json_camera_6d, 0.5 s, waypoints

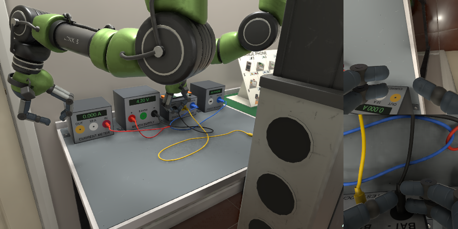R 21 -10 940, 3 91 41, -86 23 -46, 5, tips 0 -12 129, 12 8 131, -12 11 131. L -303 18 602, 26 82 52, -92 37 -12, 26, tips 0 22 129, 12 -21 130, -12 -21 131. Base. Camera 392, 1 -93 -38
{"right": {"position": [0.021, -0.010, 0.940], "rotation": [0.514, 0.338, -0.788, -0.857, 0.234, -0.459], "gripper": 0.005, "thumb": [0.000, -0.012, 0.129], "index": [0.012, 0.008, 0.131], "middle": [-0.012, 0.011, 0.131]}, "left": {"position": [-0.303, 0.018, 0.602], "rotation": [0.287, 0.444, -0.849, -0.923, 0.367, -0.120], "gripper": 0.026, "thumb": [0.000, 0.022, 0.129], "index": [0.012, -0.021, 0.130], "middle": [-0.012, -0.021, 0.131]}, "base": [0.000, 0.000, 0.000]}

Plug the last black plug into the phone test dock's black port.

{"right": {"position": [0.022, -0.007, 0.939], "rotation": [0.514, 0.338, -0.788, -0.857, 0.233, -0.459], "gripper": 0.000, "thumb": [0.000, -0.009, 0.128], "index": [0.012, 0.005, 0.130], "middle": [-0.012, 0.009, 0.130]}, "left": {"position": [-0.298, 0.018, 0.604], "rotation": [0.320, 0.439, -0.839, -0.913, 0.380, -0.150], "gripper": 0.027, "thumb": [0.000, 0.022, 0.130], "index": [0.012, -0.021, 0.130], "middle": [-0.012, -0.021, 0.131]}, "base": [0.000, 0.000, 0.000]}
